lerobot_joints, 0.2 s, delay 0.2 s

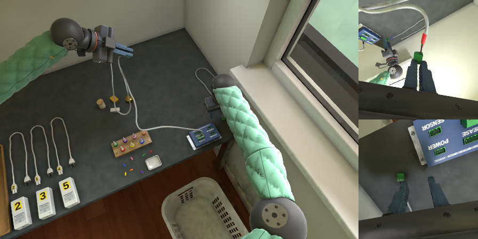R joints 100 29 -119 61 -70 74 174, 1011 -282 817, -1 0 -100, -56 83 1, 38. L joints 87 33 -66 85 -97 64 140, 986 65 1124, 49 -56 -67, 85 17 49, 6. Torso joints 548. Camera 469 -287 1722, 45 15 -88, 29 -96 -2
{"right_j1.pos": 99.9, "right_j2.pos": 28.6, "right_j3.pos": -118.7, "right_j4.pos": 61.2, "right_j5.pos": -70.3, "right_j6.pos": 73.7, "right_j7.pos": 173.7, "right_grip.pos": 35, "left_j1.pos": 86.8, "left_j2.pos": 33.3, "left_j3.pos": -65.5, "left_j4.pos": 84.6, "left_j5.pos": -96.7, "left_j6.pos": 63.7, "left_j7.pos": 140.2, "left_grip.pos": 5, "t1.pos": 548.4}

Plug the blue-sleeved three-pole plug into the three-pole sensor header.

{"right_j1.pos": 99.7, "right_j2.pos": 28.5, "right_j3.pos": -118.7, "right_j4.pos": 61.0, "right_j5.pos": -70.3, "right_j6.pos": 73.7, "right_j7.pos": 173.7, "right_grip.pos": 35, "left_j1.pos": 87.0, "left_j2.pos": 34.4, "left_j3.pos": -64.6, "left_j4.pos": 85.1, "left_j5.pos": -95.7, "left_j6.pos": 63.6, "left_j7.pos": 139.2, "left_grip.pos": 0, "t1.pos": 549.5}
